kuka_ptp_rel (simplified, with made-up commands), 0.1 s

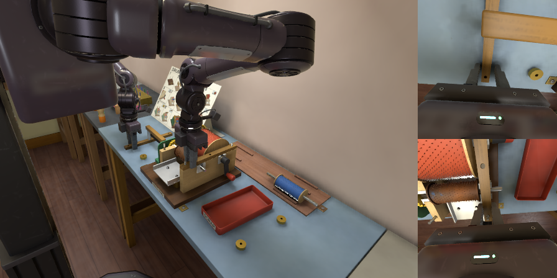R joints 84 25 -114 114 -68 -15 -3, 336 -69 984, -1 0 -100, 0 -100 0, 17. L joints 71 66 -124 109 -42 -22 -55, 299 315 873, -1 0 -100, -1 -100 0, 32. Torso joints 913. Base. Camera -41 -611 1444, 55 67 -49, 78 -62 4

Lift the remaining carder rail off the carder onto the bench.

R: PTP_REL {A1 0.44, A2 0.11, A3 0.40, A4 0.47, A5 -0.52, A6 0.40, A7 0.41}
R: GRIP(8.2)
L: PTP_REL {A1 0.82, A2 0.97, A3 0.32, A4 1.19, A5 -1.18, A6 -0.10, A7 0.22}
